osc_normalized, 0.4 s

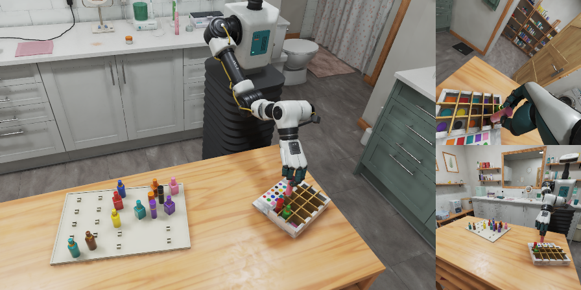R 664 -214 170, 4 -1 -100, 97 -22 4, 16, tips 15 31 124, 21 61 125, 5 62 125, -10 40 66, -22 39 59. Base. Camera 1193 -803 923, -67 37 -64, 45 89 6

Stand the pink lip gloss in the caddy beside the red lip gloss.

[0.003, -0.002, -0.243, -0.012, -0.013, 0.000, 0.97, 0.000, 0.000, 0.000, 0.000, 0.000, 0.000, 0.000, 0.000, 0.000, 0.000, 0.000, 0.000, 0.000, 0.000, 0.000, 0.000, 0.000, 0.000]
